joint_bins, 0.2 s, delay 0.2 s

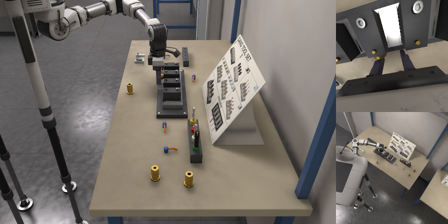R joints -23 96 94 114 87 84 -65, 619 -250 929, 1 0 -100, -43 -90 0, 44. Torso joints 676. Base. Camera 122 -1378 1610, 35 74 -57, 90 -44 0

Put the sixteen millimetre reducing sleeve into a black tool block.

128 128 128 128 128 128 128 102 128 128 128 128
